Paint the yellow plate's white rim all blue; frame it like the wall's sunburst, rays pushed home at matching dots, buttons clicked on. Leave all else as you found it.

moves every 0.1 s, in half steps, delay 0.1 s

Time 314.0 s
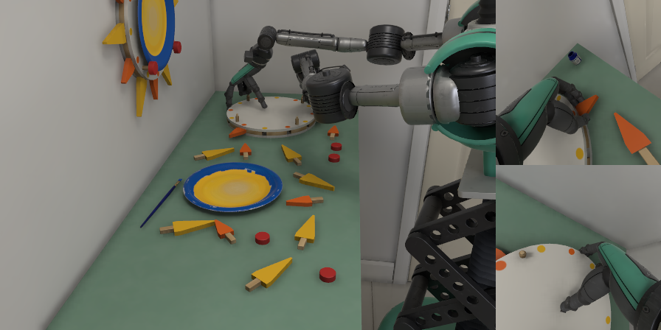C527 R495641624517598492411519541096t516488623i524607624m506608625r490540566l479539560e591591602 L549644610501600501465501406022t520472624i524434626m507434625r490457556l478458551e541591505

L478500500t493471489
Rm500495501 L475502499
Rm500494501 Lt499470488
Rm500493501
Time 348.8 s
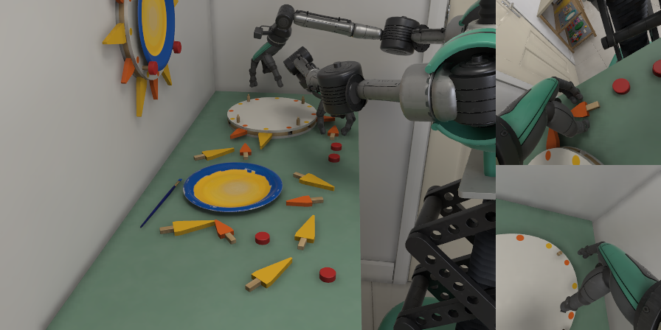C527 R511629642514598486430520568096t516488623i524605624m507606625r490540566l479539560e604588614 L557646587499600500400499506042t515482625i524424625m506425625r490460566l478461560e547589512

Lm501498501
Lt500501499
Lm500498500
Lt499500500
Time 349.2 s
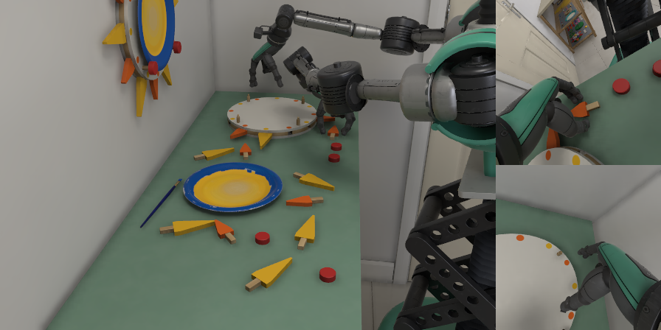C527 R510629642514598486430520568096t516488623i524605624m507606625r490540566l479539560e604588614 L557646587499600500400499506043t515482624i524425626m507424626r490460566l478461560e547589512

Lt500500501i501499500
hold
L500504500m500501500
hold
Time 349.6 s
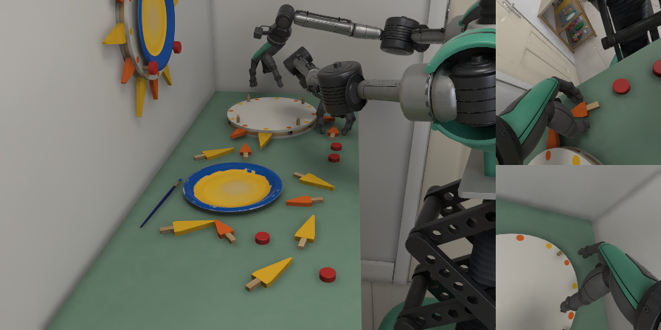C527 R510629642514598486430520568096t516488623i524605624m507606625r490540566l479539560e604588614 L557646587499600500400499506044t515483625i524425626m507423625r490460566l478461560e547589512

Li500498500m499501500
Lt500494500i500505500m499504500
L499502498t500489500i500511500m500510500
Lt500487500i500512500m500512500
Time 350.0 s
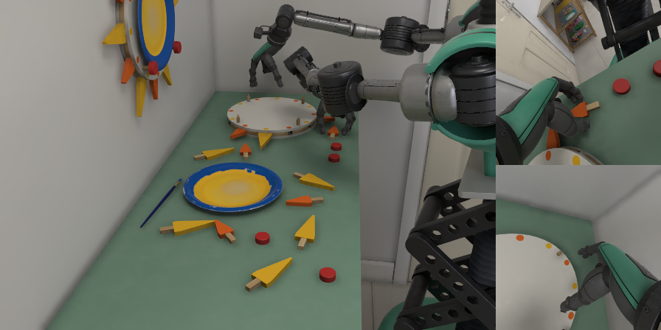C527 R511629642514598486430520568096t516488623i524605624m507606625r490540566l479539560e604588614 L557646587499600500400499506043t515483625i524425626m506424625r490460566l478461560e547589512

Lt500488500i500512500m500512500
Lt500494498i499504499m500502499l500500499
Lt501490497i499504498m500502498r500500498l501500497
R500502500 L498502501t501486496i499505498m500503498r500500497
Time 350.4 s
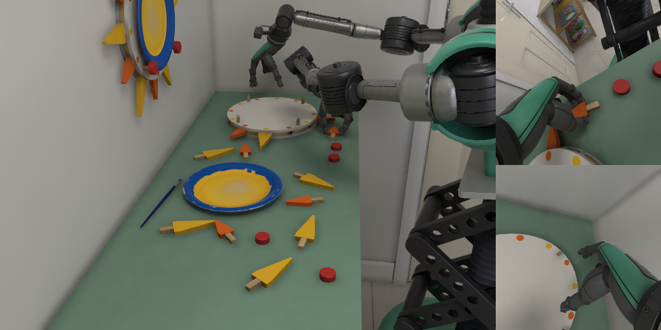C527 R511629642514598486430520568096t516488623i524605624m507606625r490540566l479539560e604588614 L557646587499600500400499506025t515474626i524434626m506434626r490460566l478461560e547589511

R500514496 L498490501500494500500t501488496m500504498e490490494
R499532489500498500500 L500476500500486500500t501488497i499507498m500505498r500500497l501500497
R499548489 L500472500500474500500i499508498m500506498r500500497
R501554493500498500500 L500478500500466500500
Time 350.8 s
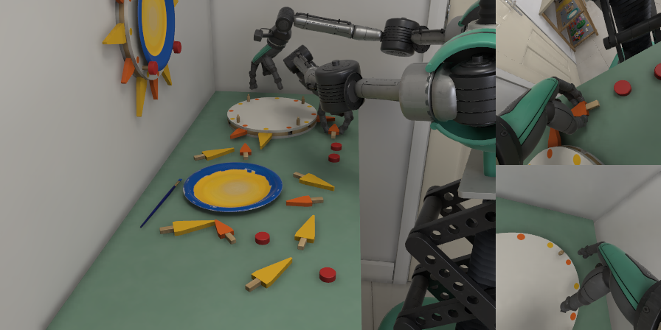C527 R510632641514598486429520568096t516488623i524605624m507606625r490540566l479539560e604589614 L557644587499600500400499502024t515472624i524433626m506433625r490460563l479461557e545588510

R503542492 L499484498500460500500r500499497l500500498
R504526489 L500488500500458500500
R503510492 L499488498500456500500r500499497l500500498e467496456
R503504496 L499490498500456500500e468494458
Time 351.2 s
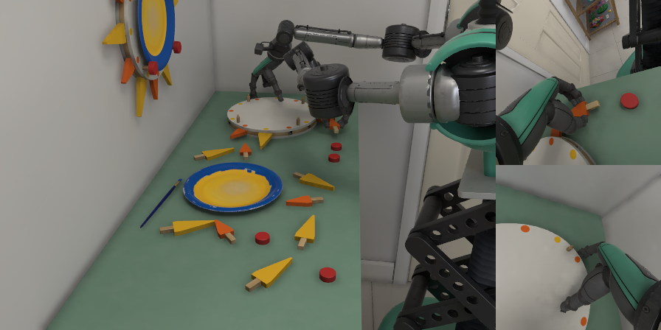C527 R511640639514598486429520567096t516488623i524605624m507606625r490540566l479539560e605593614 L557641587499600499403498476024t515473624i524433625m507433625r490459559l479461554e538588502

L496492497502458499500r500499498l500499498e470494457
L496496495502458499500
L491494495500458500500
L493494495500458500500r500499499l500499499
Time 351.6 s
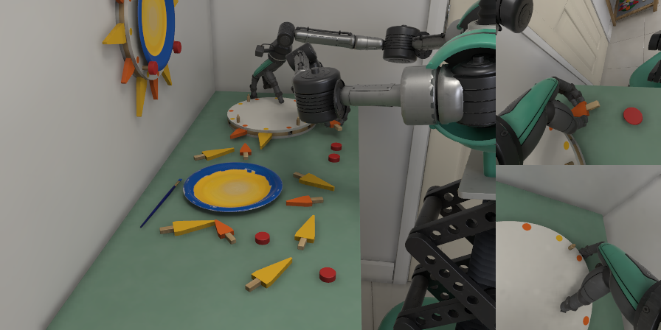C527 R511641639514598486429520568096t516488623i524606624m507606625r490540566l479539560e606594614 L556639587499600500414499449024t515473624i524433625m507433625r490458557l478460552e532587494

L492494493500458500500
L489496492500458500500
L488498493500458500500e483480466
L489498492500458500500e485476469
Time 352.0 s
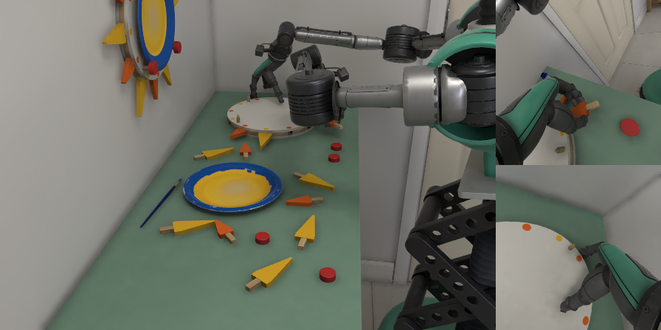C527 R511641639514598486429520568096t516488623i524606624m507606625r490540566l479539560e606594614 L554638585499600499433498426024t515473624i524433625m507433625r490458556l478459551e529585487

L489498492500458500500e488474470
L488498490500458500500
L489498492500458500500
L489500492500456500500
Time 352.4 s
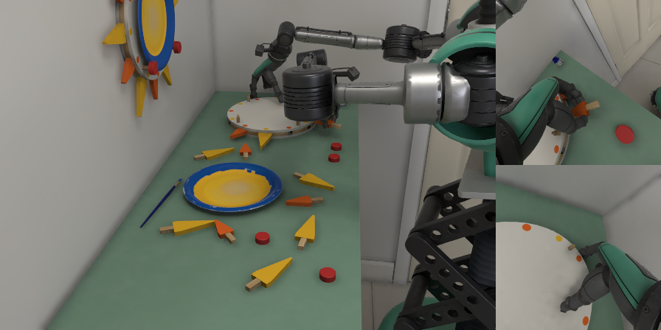C527 R511641639514598486429520568096t516488623i524606624m507606625r490540566l479539560e606593614 L552638584499600499457498410024t515473624i524433625m507433625r490457556l478459551e526580481

L489500492500456500500
L489498492500458500500
L489498492500458500500e496480493
L490498494500458500500e498482496
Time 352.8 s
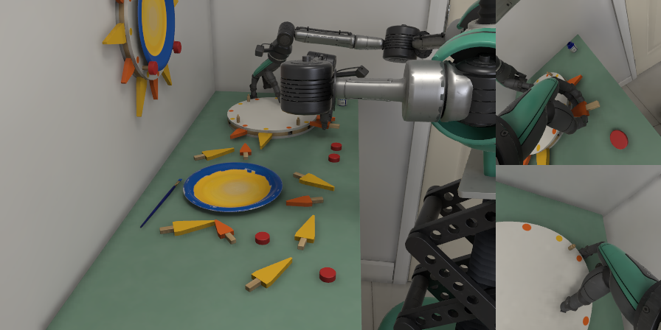C527 R511641639514598486429520567096t516488623i524606624m507606625r490540566l479539560e606594614 L550638582499600499486499401024t515473624i524433625m507433625r490457556l478459551e525576478

L489500492500456500500e499488498
L489500492500456500500e500494500
L489500492499456498500e502496504
L490498494499458498500
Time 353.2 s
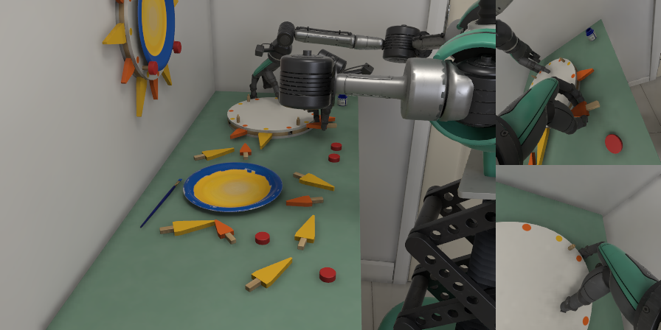C527 R511641639514598486429520568096t516488623i524606624m507606625r490540566l479539560e606594614 L547638581500600499516499401024t515473624i524433625m507433625r490457556l478459551e524574477

L490498494500458500500
L491502491500458500500
L489500492500458500500
L489500492500458500500
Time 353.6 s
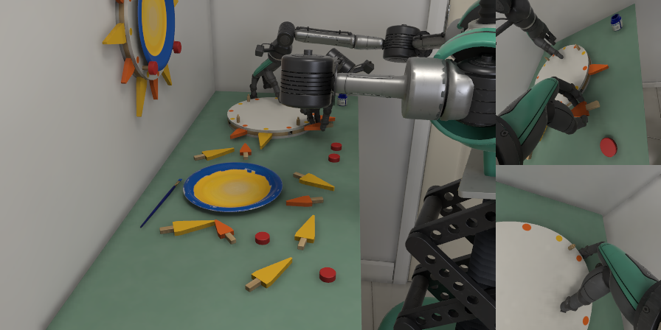C527 R511641639514598486429520568096t516488623i524606624m507606625r490540566l479539560e606594614 L545638579501600499544499410024t515473624i524433625m507433625r490457556l478459551e525574478

L489498492498458501500e505496520
L489500492498456501500e507496523
L490500494500456500500e507498523
L490500494500458500500
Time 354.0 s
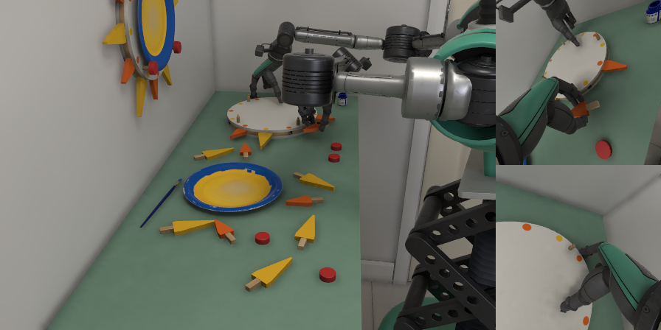C527 R511641639514598486429520568096t516488623i524606624m507606625r490540566l479539560e606594614 L543638577501600499568499427024t515473624i524433625m507433625r490457556l478459551e526574482

L489498492500458500500
L489498492498458501500
L489500492498458501500
L489500492500460500500
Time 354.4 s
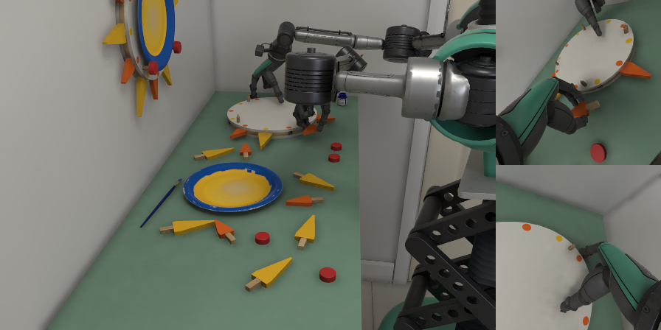C527 R511641639514598486429520568096t516488623i524606624m507606625r490540566l479539560e606594614 L541638576501600499587499450024t515473624i524433625m507433625r490457556l478459551e527575486

L493500495500470500500e508500516
hold
hold
hold
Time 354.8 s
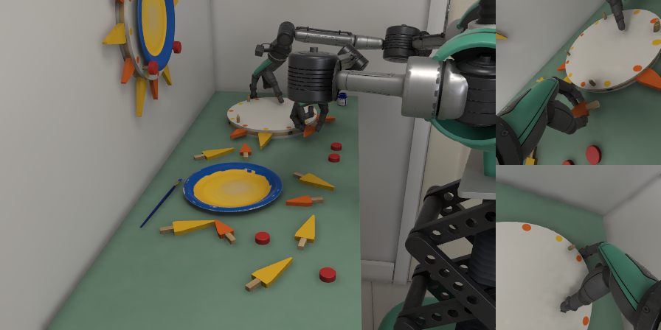C527 R511641639514598486429520568096t516488623i524606624m507606625r490540566l479539560e606594614 L539638575501600500595499469024t515473624i524433625m507433625r490457556l478459551e529575489

hold
hold
L496498495500484500500
L492498493500468500500
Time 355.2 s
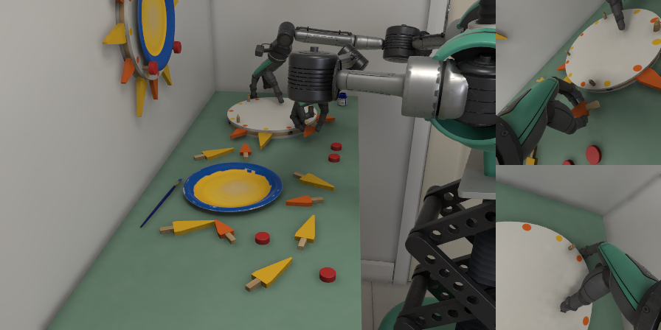C527 R511641639514598486429520568096t516488623i524606624m507606625r490540566l479539560e606594614 L539638575501600499595499469024t515473624i524433625m507433625r490457556l478459551e529575489

L489500492500458500500
L488500493500456500500
L489500492500456500500e512506525
L490500494499458498500e514504524
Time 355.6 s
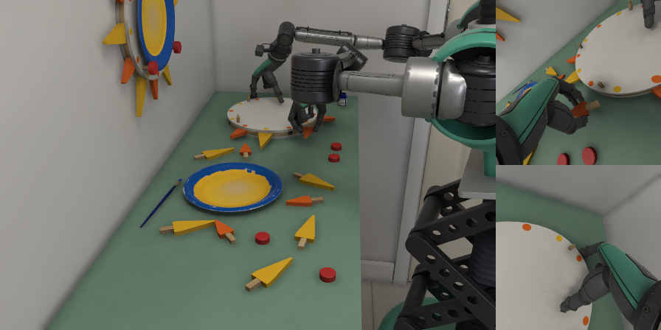C527 R511641639514598486429520568096t516488623i524606624m507606625r490540566l479539560e606594614 L537638574501600500600499494024t515473624i524433625m507433625r490457556l478459551e531577493

L490500494500458500500
L491500495500458500500
L493504495498458501500t502488497l500499500e515506526
L491504495498458501500e516500523
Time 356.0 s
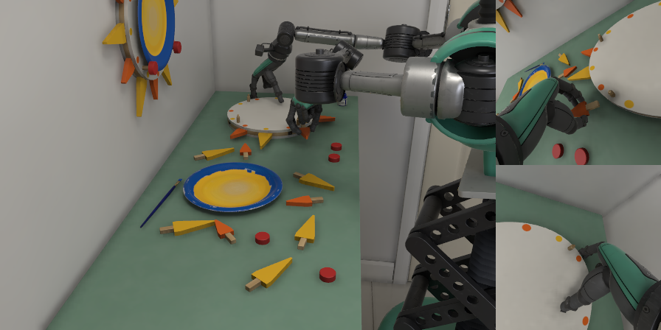C527 R511641639514598486429520568096t516488623i524606624m507606625r490540566l479539560e606593614 L535638572501600501597498523024t515473624i524433625m507433625r490457556l478459551e533579497

L491506495500460500500e515504522
L490508498500464500500
R501500497 L491524504500478500500
L487532511
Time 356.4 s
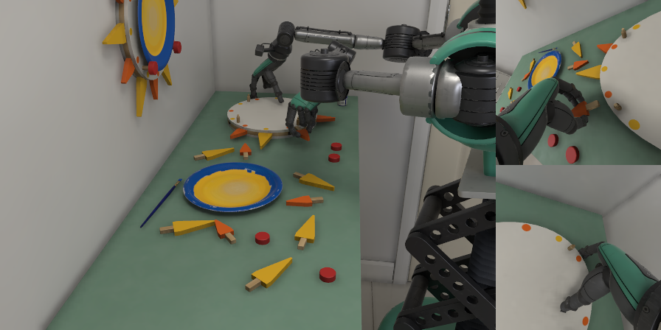C527 R511641639514598486429520568096t516488623i524606624m507606625r490540566l479539560e606594614 L533640572501600501587499549024t516473624i524433625m507434625r490457556l478458551e537580502

L491526509
hold
hold
hold
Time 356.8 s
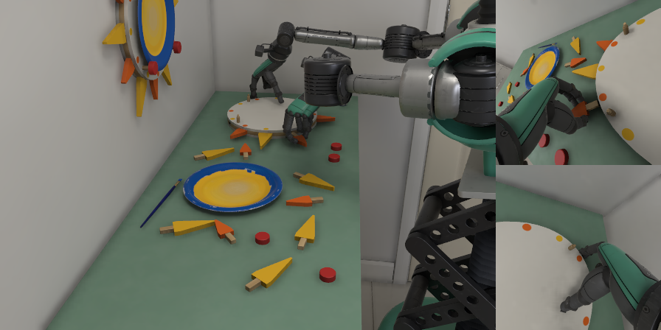C527 R511641639514598486429520568096t516488623i524606624m507606625r490540566l479539560e606594614 L531644573501600501585499552024t516473624i524433625m507434625r490457556l478458551e538582503

hold
hold
hold
hold
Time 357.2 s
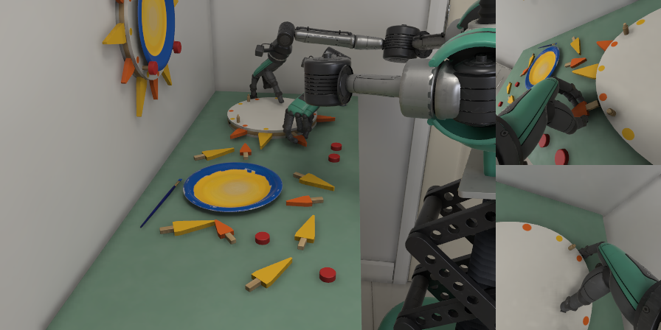C527 R511641639514598486429520568096t516488623i524606624m507606625r490540566l479539560e606594614 L531644573501600501585499552024t516473624i524433625m507434625r490457556l478458551e538582503

hold
hold
L496498500498506501500t501486497i498508498m499506498
L492498502499510503500t501485496
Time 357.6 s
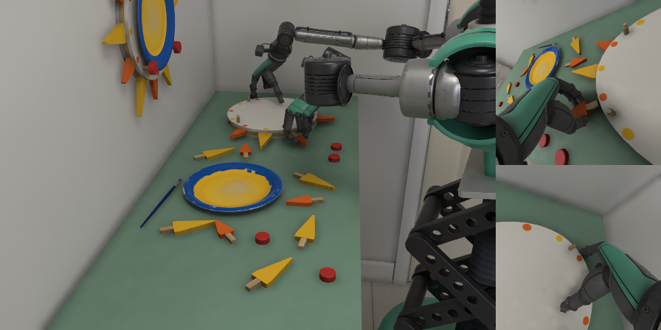C527 R511641639514598486429520568096t516488623i524606624m507606625r490540566l479539560e606594614 L531644573501600501585499552024t516473624i524433625m507434625r490457556l478458551e538582503

L492498502499508503500
L496500502
L497500504
L499500507
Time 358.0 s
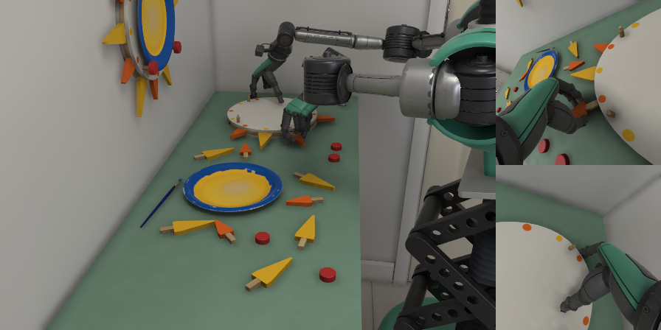C527 R511641639514598486429520568096t516488623i524606624m507606625r490540566l479539560e606594614 L530644574500600500588500548024t515472624i523433625m506434625r490457556l478458551e538582503

L497498508
L497498508
hold
hold
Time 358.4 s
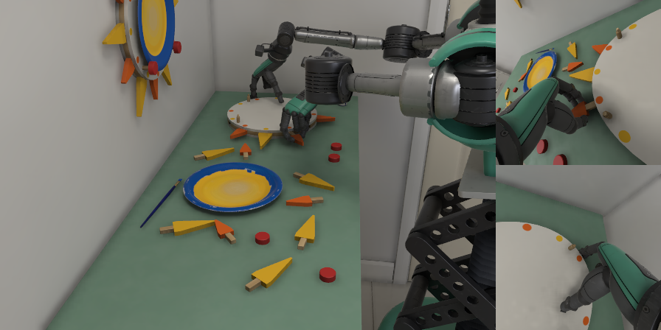C527 R511641639514598486429520568096t516488623i524606624m507606625r490540566l479539560e606594614 L529644575500600500588500548024t515472624i523433625m506434625r490457556l478458551e539582504

hold
hold
hold
hold
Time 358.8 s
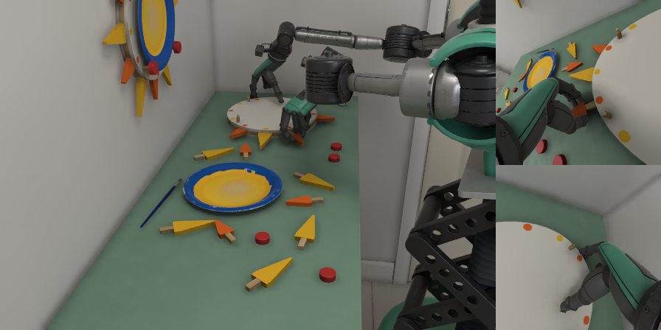C527 R511641639514598486429520568096t516488623i524606624m507606625r490540566l479539560e606594614 L529644575500600500588500548024t515472624i523433625m506434625r490457556l478458551e539582504

hold
hold
hold
hold
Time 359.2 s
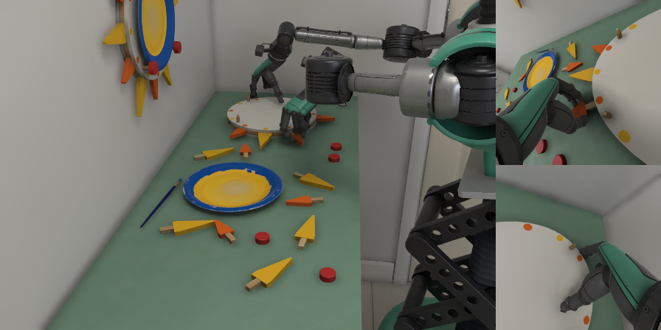C527 R511641639514598486429520568096t516488623i524606624m507606625r490540566l479539560e606594614 L529644575500600500588500548024t515472624i523433625m506434625r490457556l478458551e539582504

hold
R503500496 L499500503t501483495i499510497m500508497
R503500492 L498500505t502473490i499515495m500512495
R504500489 L497500508t503470489i498517495m500514495
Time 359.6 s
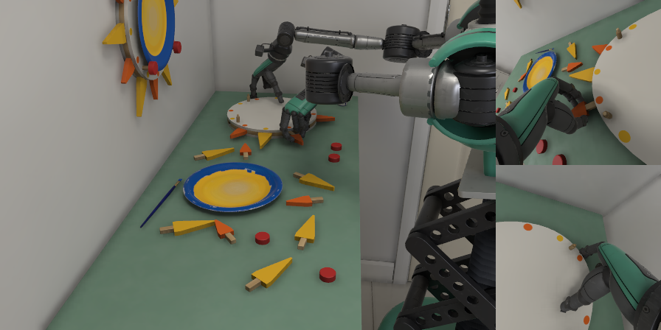C527 R511641639514598486429520568096t516488623i524607624m507606625r490540566l479539560e606594614 L529644575500600500588500548024t515472624i523433625m506434625r490457556l478458551e539582505

R504500489 L495500513
R503500492i501495502 L494502519t504470489
Ri502492503 L494502521m500515494
Ri502490504
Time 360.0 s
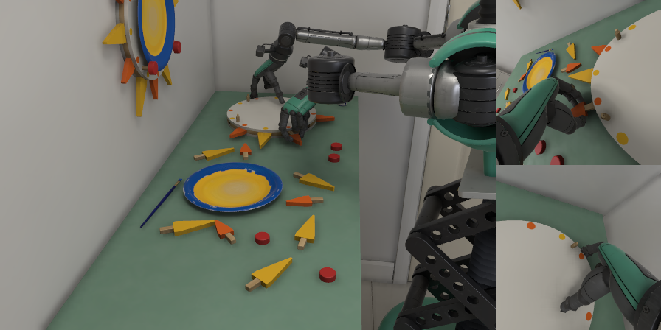C527 R512641638514598487429519568096t516488623i522612622m507606625r490540566l479539560e607594614 L528644577500600499587500549023t511471624i523434625m506433625r490457556l478458551e540582506

Ri502488504 Lt510471489m499516493
Ri502486505 L501500506
Ri502485505
Ri502484505 Lt512470489m500516493
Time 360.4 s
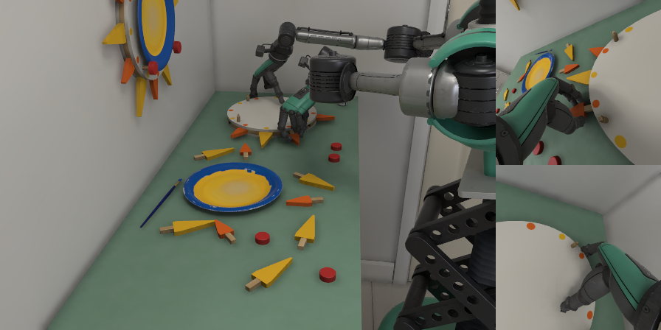C527 R512641638514598487430519568096t516488623i523612621m507607625r490540566l479539560e606594614 L528644578500600499588500548023t509471624i523435625m505433625r490457556l478458551e541582507

Ri503483506
Ri503482506 L500500504
Ri503481506
Ri502480506
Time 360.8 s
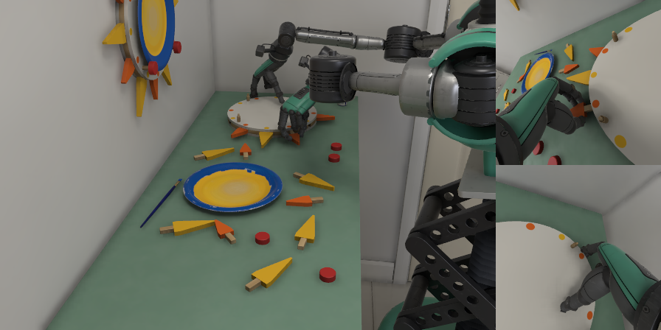C527 R512641638514598487430519569096t516488623i523612622m507607625r490540566l479539560e606594615 L528644578500600499588500548023t510471624i523435625m505433625r490457556l478458551e541582507

Ri502479506 Lt513470488
R501500488i502479506 L500500509
R502500486i502478506 L502500517
R503500483i502477506 L501500524
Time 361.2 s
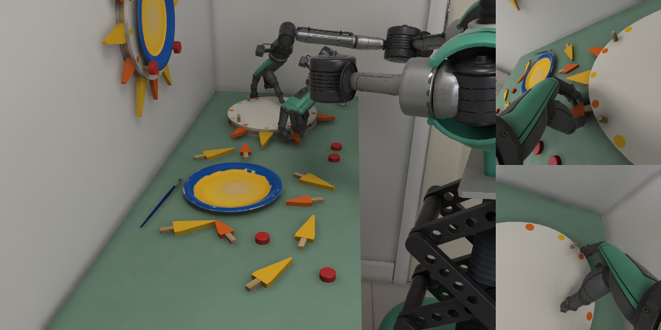C527 R512641638514598487430519569096t516488623i523610623m507606625r490540566l479539560e606594615 L528644578500600499588500548023t511472624i523435625m505433625r490457556l478458551e541582507

L499500525
Ri502475506 L494500525
Ri502474507 L494500523
R500502487 L494500519
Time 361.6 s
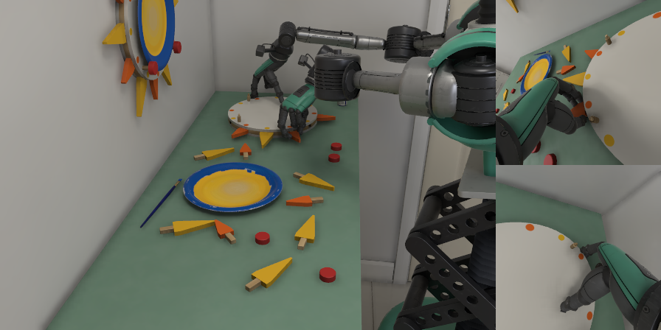C527 R512641638514598487430519569096t516488623i523610623m507606625r490540566l479539560e607594615 L528644582500600499588500548023t513471624i523434626m505433625r490457556l478458551e545582511

hold
Lt506470488m501514494
Ri503474506
hold
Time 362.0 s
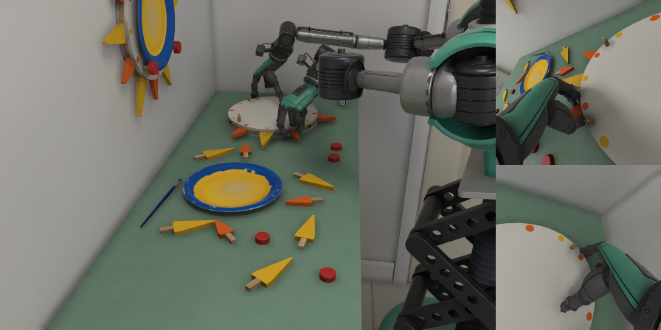C527 R512640638513598487430519569096t516488623i523609623m507606625r490540566l479539560e607594615 L527644583500600499587501549023t512471624i523434626m505433625r490457556l478458551e546583512

hold
Ri503475506
hold
hold
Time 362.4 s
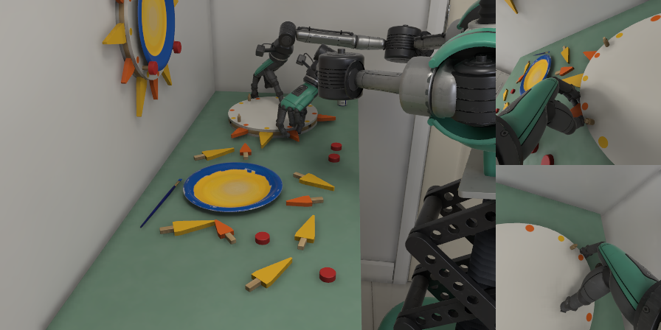C527 R512640638513598487431518569096t516488623i523608623m507606625r490540566l479539560e607594615 L527644584500600499587501549023t510471624i522434626m506433625r490457556l478458551e546583512

hold
hold
Ri503475506
hold
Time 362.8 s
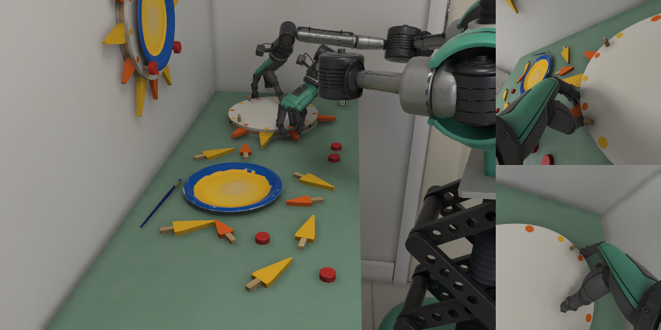C527 R512640638513598487431518570096t516488623i523607624m507606625r490540566l479539560e607594615 L527644583500600499587501549023t510471624i522434626m506433625r490457556l478458551e546583512

hold
Ri504474505
hold
hold
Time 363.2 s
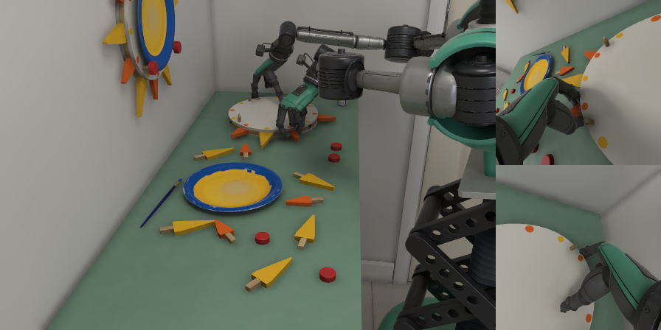C527 R512640638513598487431518570096t516488623i523607624m507606625r490540566l479539560e607594615 L527644583500600499587501549023t510471624i522434626m506433625r490457556l478458551e546583512

Ri503474505
hold
Ri503475505
hold
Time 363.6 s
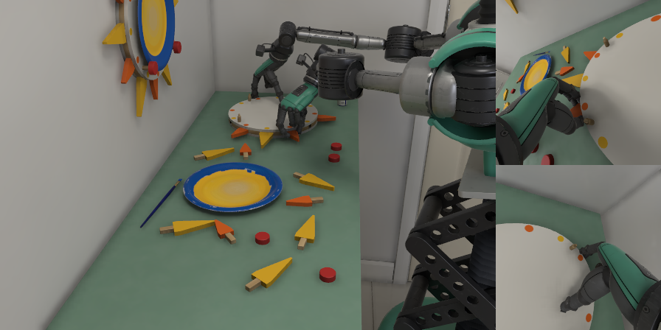C527 R512640638513598487431518570096t516488623i524607624m507606625r490540566l479539560e607594615 L527644583500600499587501549023t510471624i522434626m506433625r490457556l478458551e546583512

hold
Ri503476505
hold
hold
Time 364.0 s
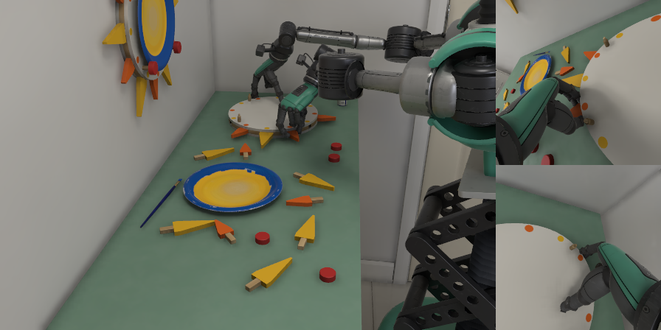C527 R512640638513598487431518570096t516488623i524607624m507606625r490540566l479539560e607594615 L527644583500600499587501549023t510471624i522434626m506433625r490457556l478458551e546583512

Ri503477505
hold
hold
hold
